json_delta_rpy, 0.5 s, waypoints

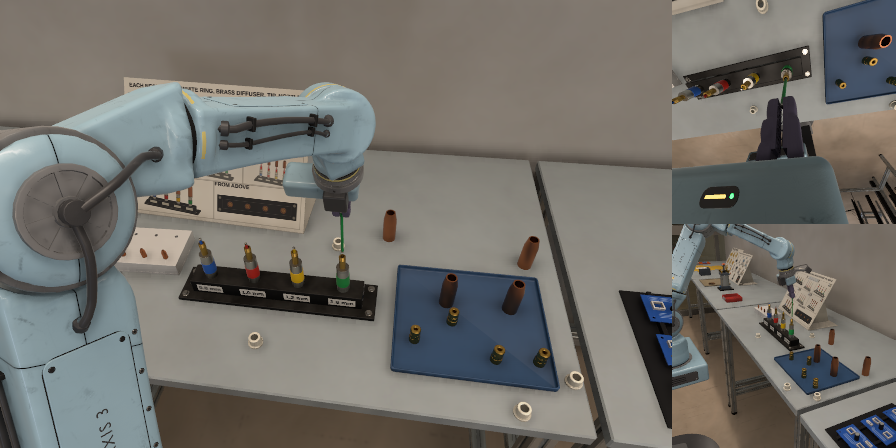R 567 -140 241, 27 -3 -96, -10 -100 0, 3. Base. Camera 48 -173 717, 71 6 -70, 6 -100 -3

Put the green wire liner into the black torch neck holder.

{"arm": {"position": {"x": 0.0, "y": -0.4, "z": -45.6}, "grip": 0.00}}
